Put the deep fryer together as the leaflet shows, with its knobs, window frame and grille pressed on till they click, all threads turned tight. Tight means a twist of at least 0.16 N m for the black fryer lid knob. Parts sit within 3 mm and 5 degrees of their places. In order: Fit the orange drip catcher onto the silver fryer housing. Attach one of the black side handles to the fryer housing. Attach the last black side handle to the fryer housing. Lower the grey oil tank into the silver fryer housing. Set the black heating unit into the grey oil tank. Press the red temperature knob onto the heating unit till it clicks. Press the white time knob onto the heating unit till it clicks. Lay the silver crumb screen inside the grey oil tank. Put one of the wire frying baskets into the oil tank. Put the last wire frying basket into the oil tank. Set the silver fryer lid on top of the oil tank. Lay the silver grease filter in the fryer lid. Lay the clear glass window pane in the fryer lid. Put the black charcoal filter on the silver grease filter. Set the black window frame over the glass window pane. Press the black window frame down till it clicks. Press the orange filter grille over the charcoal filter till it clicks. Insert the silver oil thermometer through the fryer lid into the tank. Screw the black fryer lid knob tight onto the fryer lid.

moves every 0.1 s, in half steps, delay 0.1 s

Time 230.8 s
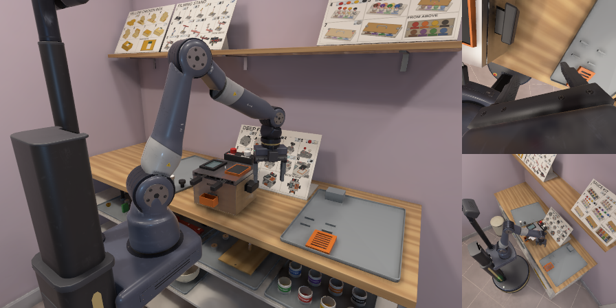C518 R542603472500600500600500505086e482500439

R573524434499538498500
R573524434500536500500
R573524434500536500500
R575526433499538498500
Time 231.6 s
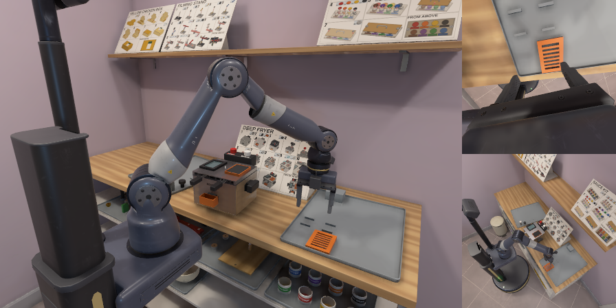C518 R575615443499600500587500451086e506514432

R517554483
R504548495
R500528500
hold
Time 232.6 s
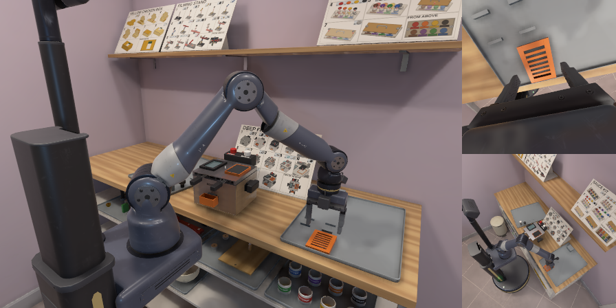C518 R579626440500600500584500446086e512518432

hold
hold
hold
R497498502
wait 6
R499520498500502500500
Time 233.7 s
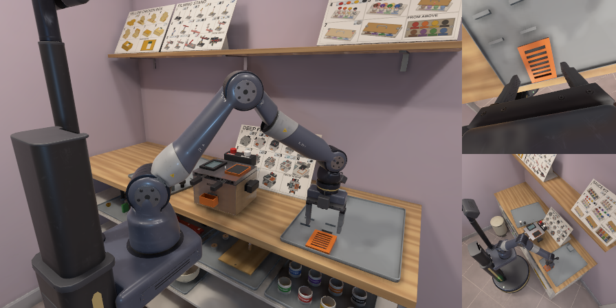C518 R579626440500600500584500446086e512518432

R499542498
R500550500
R500546500502500499500
R497536500
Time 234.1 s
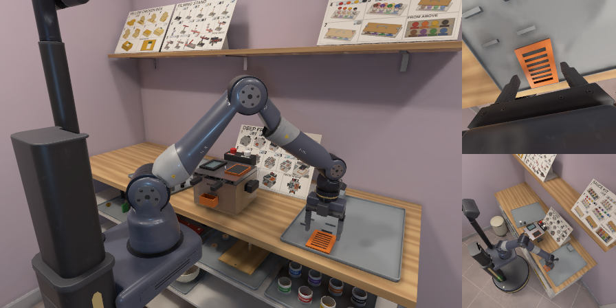C518 R579635440500600500583500445086e516523432

R497526500
R498512501
hold
hold
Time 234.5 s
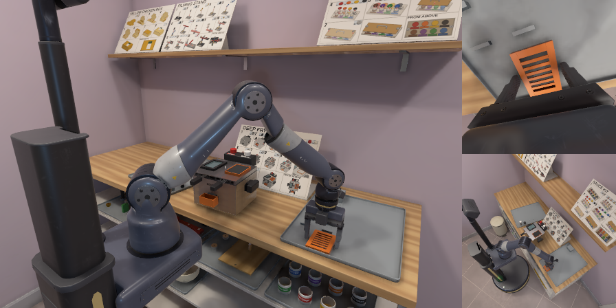C518 R579640440500600500583500445086e518525432

R499498498500500500460
R499498498500500500460
R499498498500500500460
R498500501500500500460
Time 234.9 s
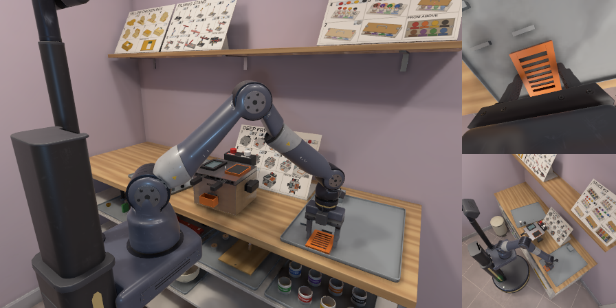C518 R579640440500600500583500445073e518525432

R498500501500500500490
R498500501500500500490
R499500498500500500490
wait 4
R498472501
R498442501
R493418507
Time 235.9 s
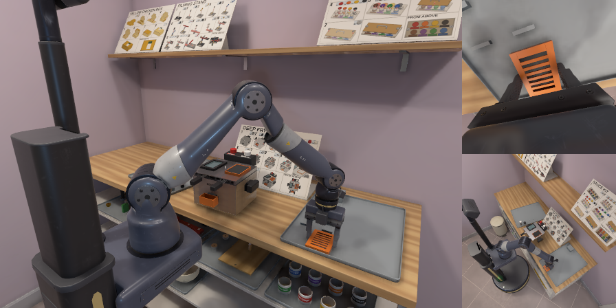C518 R579636440500600500583500445073e515521432

R483408517
R462416536
R445434553499500498500
R434450563499498498500
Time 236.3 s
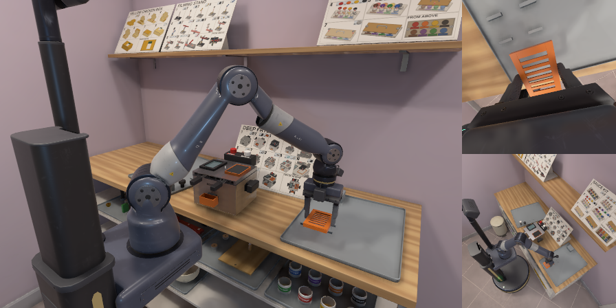C518 R573618446500600500583500445073e503511434

R431460565502498499500
R429462569502498499500
R429462569
R429462567
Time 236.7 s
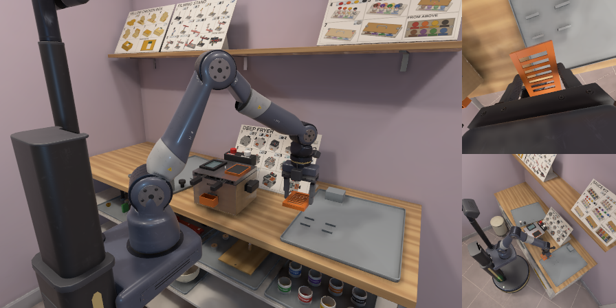C518 R558609461502600500584498446073e489503438

R428462568502500499500
R429464569500498497500
R431464568
R431464568
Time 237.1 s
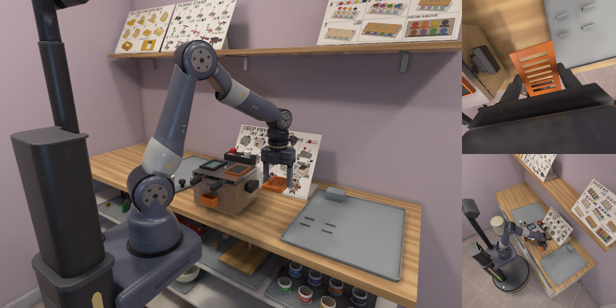C518 R542601477504600500585496447073e477499441

R431464568502500499500
R429464569502498499500
R428464568
R431462568502498499500
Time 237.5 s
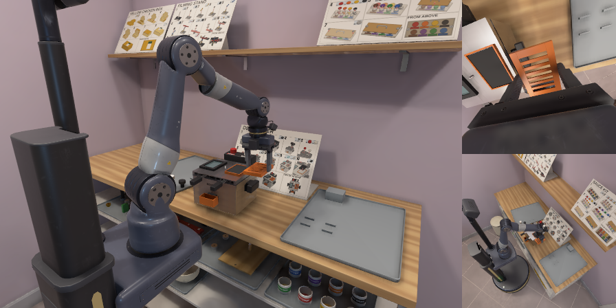C518 R526593492505600500585496447073e468496442

R432468567
R443492557
R457520543500500500500
R476538522
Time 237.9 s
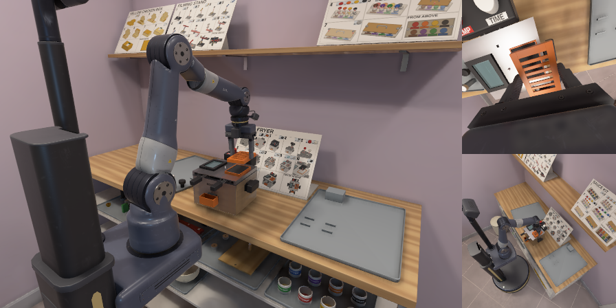C518 R513589505506600500585495448073e464496445

R493542505
R500526500
R500508497
hold
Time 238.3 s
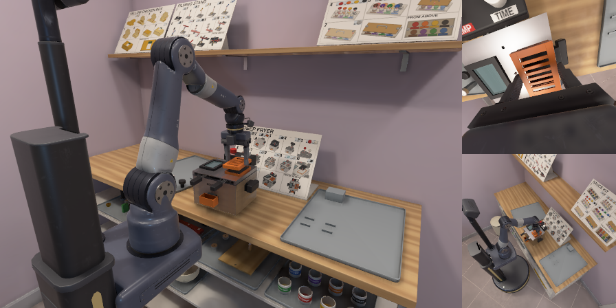C518 R511596507506600500585495448073e465497447

hold
hold
hold
R502498499
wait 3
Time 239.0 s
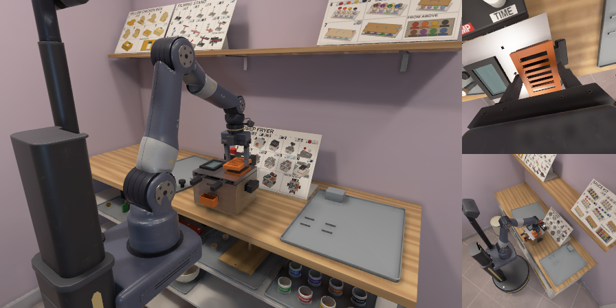C518 R511596507506600500585495448073e465497447

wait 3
R502500499
R502504499
R500506500
R499508498
R499508498
R499506498
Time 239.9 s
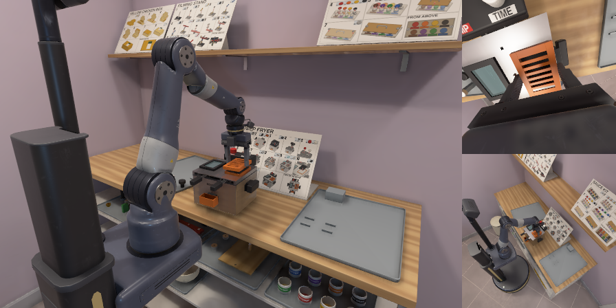C518 R511598507506600500585495448073e466498448

R499506498
R502508499
R502508499
hold
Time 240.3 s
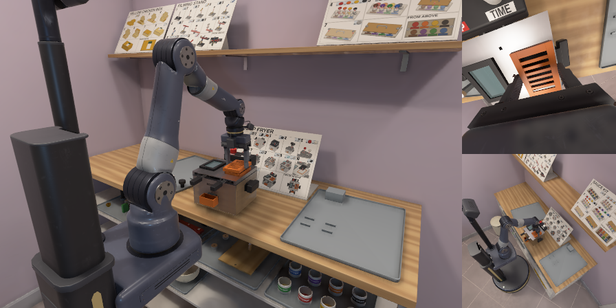C518 R511600507506600500585495448073e467498449

R502500499
R504500499
R504500499501500502500
R503500500500500503500
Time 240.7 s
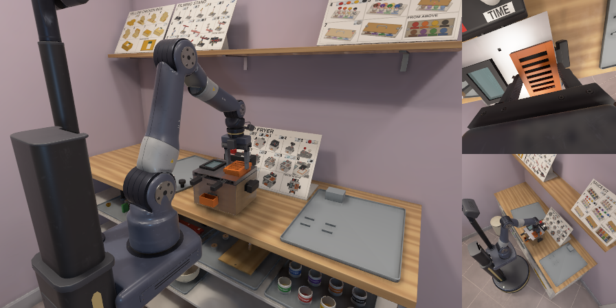C518 R511600507506600500585495448073e467498449

R502500499499500506500
R502502499501500509500
R500504497500500507500
R499508498
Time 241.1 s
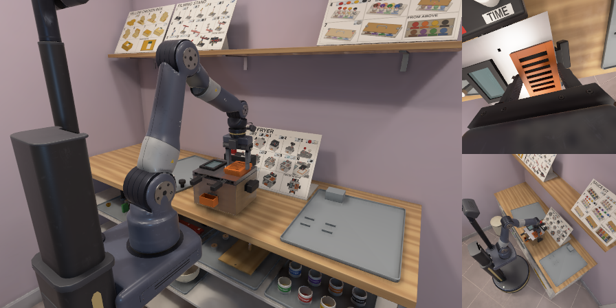C518 R512601507500600500585500448073e469499450

R499508498
R499508498
R500508497
R500508497
